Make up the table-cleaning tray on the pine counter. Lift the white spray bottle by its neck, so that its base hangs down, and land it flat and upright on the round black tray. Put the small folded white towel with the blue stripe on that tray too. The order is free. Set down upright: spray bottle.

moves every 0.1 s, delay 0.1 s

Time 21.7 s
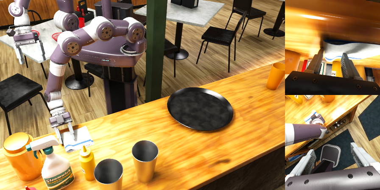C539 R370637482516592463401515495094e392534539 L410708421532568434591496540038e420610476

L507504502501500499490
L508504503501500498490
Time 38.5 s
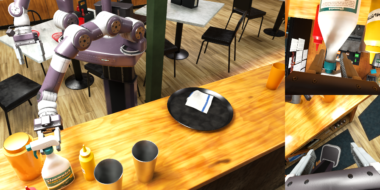C539 R370637482516592463401515495094e392533539 L415663371524534409597499525043e435596459

L503500494
hold
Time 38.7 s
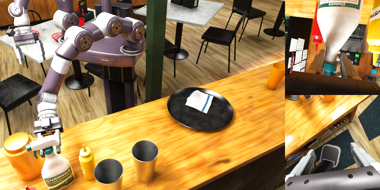C539 R370637482516592463401515495094e392533539 L416663368524534409597499525043e436597458

hold
L501501501500500501460
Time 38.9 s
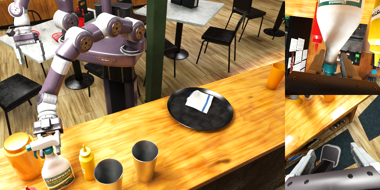C539 R370637482516592463401515495094e392533539 L416663368524534409597499525043e436597458

L501501501500500501460
L501501501500500500468
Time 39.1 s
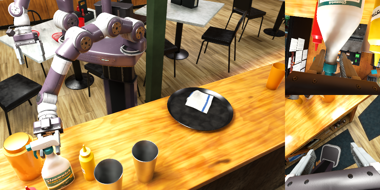C539 R370637482516592463401515495094e392533539 L416663368524535409597500525032e436597458

hold
hold
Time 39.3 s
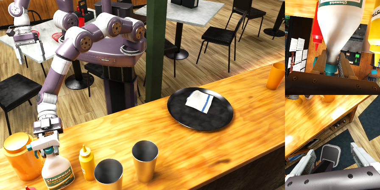C539 R370637482516592463401515495094e392533539 L416663368524534409597499525032e436597458

L502501501
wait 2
L502493501
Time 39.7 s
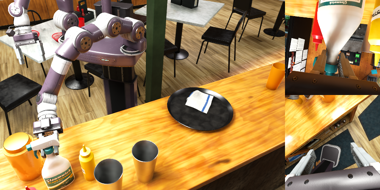C539 R370637482516592463401515495094e392533539 L416663368524534409597499525032e436597458

L502484504
L503472513
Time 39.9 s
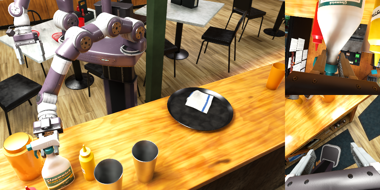C539 R370637482516592463401515495094e392533539 L416663368524535409597499525032e436597458

L505467526
L506469538
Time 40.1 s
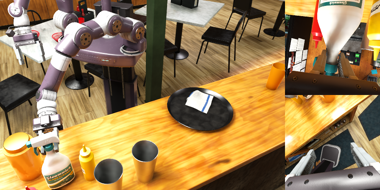C539 R370637481516592464401515495094e392533539 L417657371524535410597499525032e437586461

L507476542
L506485535
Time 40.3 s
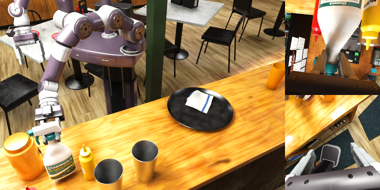C539 R370637482516592463401515495094e392533539 L418652377523535409597499525032e438582464

L505491523
L502495510
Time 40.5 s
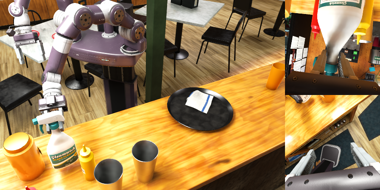C539 R370637482516592463401515495094e392533539 L420649386524535409597499525032e438576469

L501498503
hold
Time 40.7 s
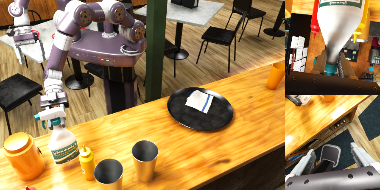C539 R370637482516592463401515495094e391533539 L420649388524536410597499525032e438575469

L501498502498500500500
hold
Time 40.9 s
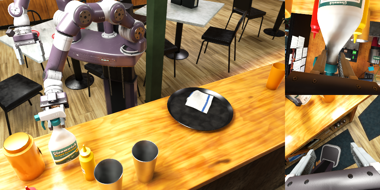C539 R370637482516592463401515495094e392533539 L420649387524535409597499525032e438575469

hold
hold
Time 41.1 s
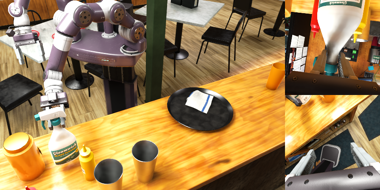C539 R370637482516592463401515495094e392533539 L420649388524534409597500525032e438575469

hold
L501498501
hold
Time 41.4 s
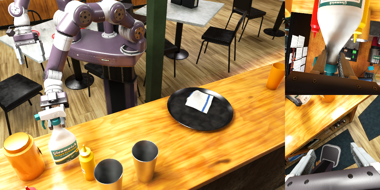C539 R370637482516592463401515495094e392533539 L420648387524534409597500525032e438575469

L500498502
hold
hold
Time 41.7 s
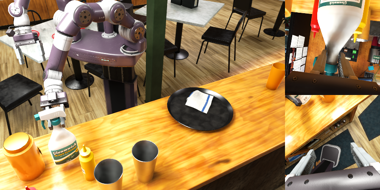C539 R370637482516592463401515495094e392533539 L420648387524534409597500525032e438575469

hold
L509499504
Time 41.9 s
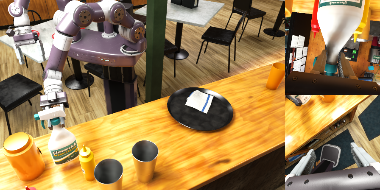C539 R370637482516592463401515495094e392533539 L419648388524534409597500525032e438575469

L518499508
L531498514
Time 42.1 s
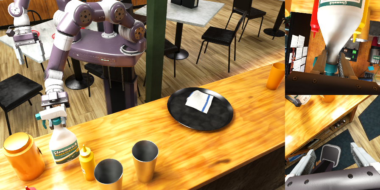C539 R370637482516592463401515495094e392533539 L423648389523534409597500525032e439574470

L541498518
L548499520499498500500
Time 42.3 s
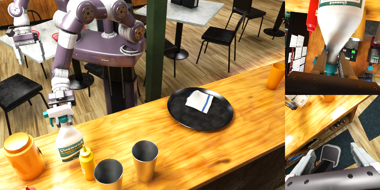C539 R370637482516592463401515495094e392533539 L430648392523534409597500525032e443570470

L552500521
L553499522500498499500
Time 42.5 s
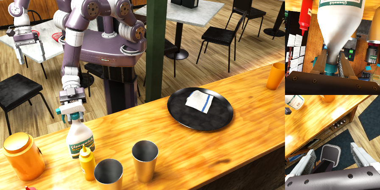C539 R370637482516592463401515495094e392533539 L438648395524534409597501526032e445569471

L553499522500498499500
L552499522
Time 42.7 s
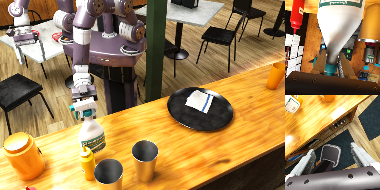C539 R370637482516592463401515495094e392533539 L449648399524535409597500526032e450566471

L552500522499498499500
L552500522
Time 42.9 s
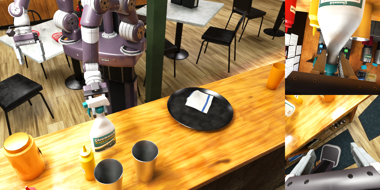C539 R370637482516592463401515495094e391533538 L463648404525534409596500527032e458563471

L552500523500498499500
L552499523
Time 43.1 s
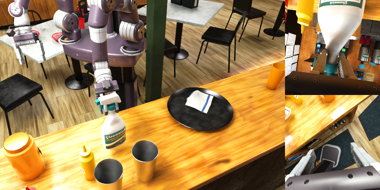C539 R370637482516592463401515495094e391533538 L471648407525534409596500527032e461562471

L551499522500498500500
L551499522
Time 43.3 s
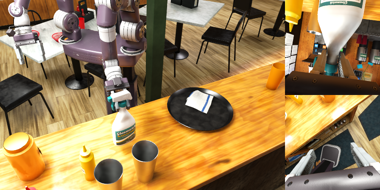C539 R370637482516592463401515495094e391533538 L485648412526534410596501528032e472561470

L550500522499498499500
L551500522499498499500
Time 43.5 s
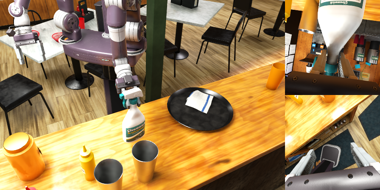C539 R370637482516592463401515495094e391533538 L495648416527534410596501529032e480561470

L551500522500498499500
L550498522500497499500
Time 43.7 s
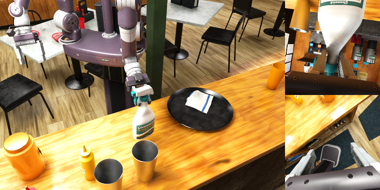C539 R370637482516592463401515495094e391533538 L506648420527534410596500529032e491561470

L551499523
L550499522
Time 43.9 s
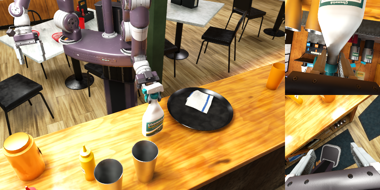C539 R370637482516592463401515495094e391533538 L514648423529534411595500531032e496561472

L550499522499498499500
L550499522
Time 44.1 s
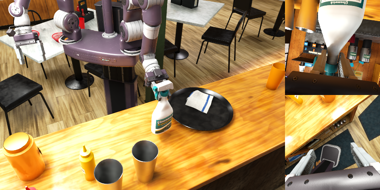C539 R371637482516592463401515495094e391533538 L528648428529534411595500531032e513561478

L550499522499498499500
L550499522500498499500
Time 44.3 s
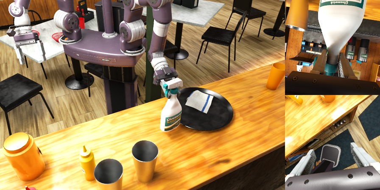C539 R371637482516592463401515495094e391533538 L539649432530534411595500532032e522561485

L550498522500498499500
L550498522499498499500
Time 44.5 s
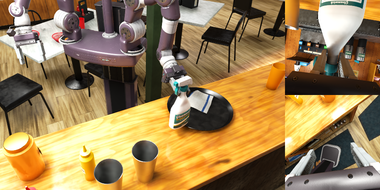C539 R371637482516592463401515495094e391533538 L550648437531535411595500533032e528561491

L550498521499498499500
L550499521
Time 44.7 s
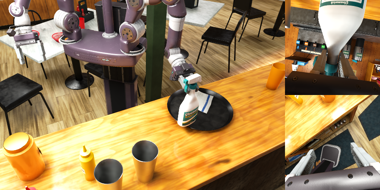C539 R371637482516592463401515495094e391533538 L561648441531534411594500533032e533562497

L549499521500498499500
L549499522
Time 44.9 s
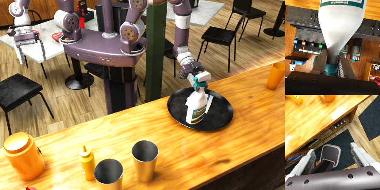C539 R371637482515592463401515495094e391533538 L571649445532535412594500534032e537563502

L549498521499498499500
L546500520
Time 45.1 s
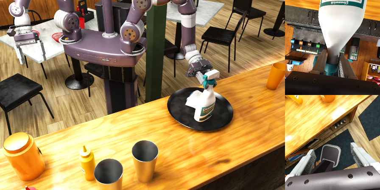C539 R371637482515592463401515495094e391533538 L580649448532535412594500534032e540564504

L543504519
L533513515
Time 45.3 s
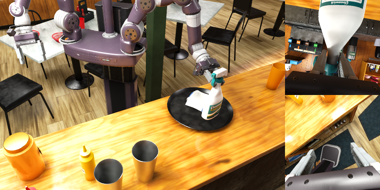C539 R371637482515592463401515495094e391533538 L592650453533534412594500535032e546567509

L520520509
L507521504
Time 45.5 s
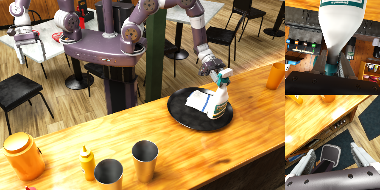C539 R371637482515592463401515495094e391533538 L597654455533534412594499535032e550572510

L500517501
L497509499500499500500
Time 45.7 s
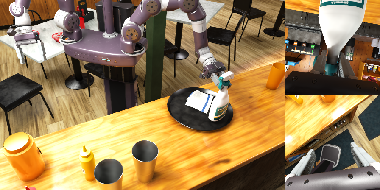C539 R371637482515592463401515495094e391533538 L598658455534534412594499535032e551576510

hold
hold
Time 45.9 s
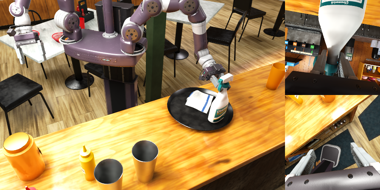C539 R371637482515592463401515495094e391533538 L598659455534535413593499536032e551576510

L498498501499500500500
L499499501
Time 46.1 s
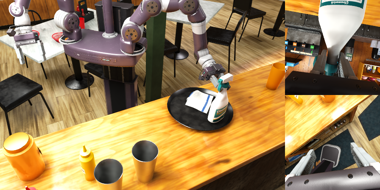C539 R371637482515592463401515495094e391533538 L598659455534535413593499536032e551576510

L499501501
L498503500499501500500
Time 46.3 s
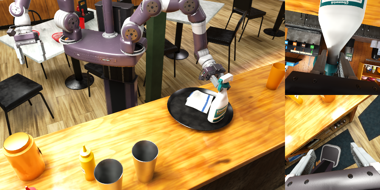C539 R371637482515592463401515495094e391533538 L598659455534534412593499536032e552576510

L498505500
L498505501
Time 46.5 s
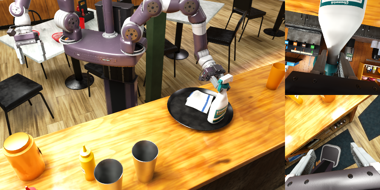C539 R371637482515592463401515495094e391533538 L598661455533534412594500535032e552578510

L498505501
L498504501
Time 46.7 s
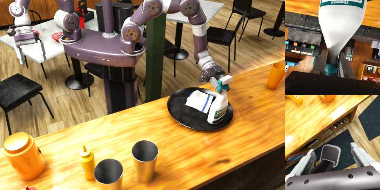C539 R371637482515592463401515495094e391533538 L598662455533534412594500535032e553579510

L499504501
L499505501
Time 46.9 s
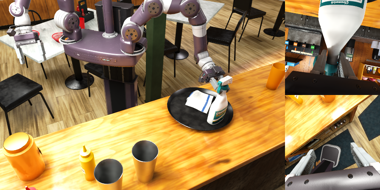C539 R371637482515592463401515495094e391533538 L598662455533533412594500535032e553580510

L499499501
hold
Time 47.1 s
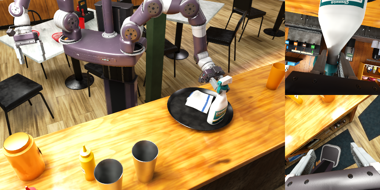C539 R370637482516592463401515495094e391533538 L597662455533533412594500535033e553580510

hold
L499499500
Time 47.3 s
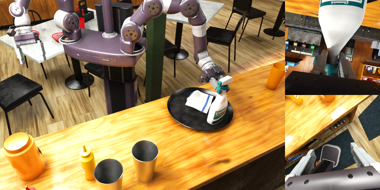C539 R371637482515592463401515495094e391533538 L598662455533534412594500535032e553580510

hold
hold
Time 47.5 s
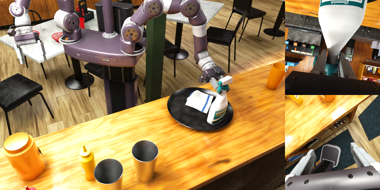C539 R371637482515592463401515495094e391533538 L598662455533534412594500535032e553580510

L499500500500500500510
L499500500500500500507
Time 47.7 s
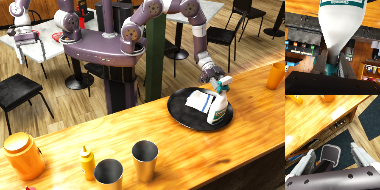C539 R371637482515592463401515495094e391533538 L598662455533534412594500535037e553580510

hold
hold
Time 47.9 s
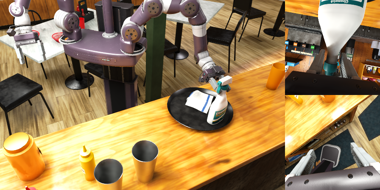C539 R371637482515592463401515495094e391533538 L598662455533534412594500535039e553579510

hold
hold
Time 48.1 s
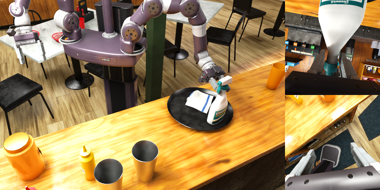C539 R371637482515592463401515495094e391533538 L598662455533534412594500535039e553580510

hold
hold
L498501501
